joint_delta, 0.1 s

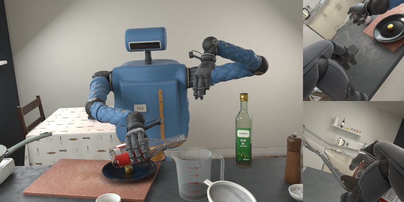R joints 85 1 -78 51 1 -44 96, 808 23 1044, 65 26 -71, 76 -19 62, 42, tips 16 10 122, 26 73 123, 6 64 124, -14 68 120. L joints 120 65 -77 125 93 -84 43, 439 241 1169, 0 -1 -100, -94 34 0, 62, tips 16 -7 124, 27 -86 125, 6 -86 125, -13 -40 67. Torso joints 332. Camera 1842 123 1484, -97 -6 -23, -5 100 -6

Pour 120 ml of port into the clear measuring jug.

R482558550611475417569485t501526497i501487498m500497499r498496499 L500500500501500500501500t500500500i500500500m500500500
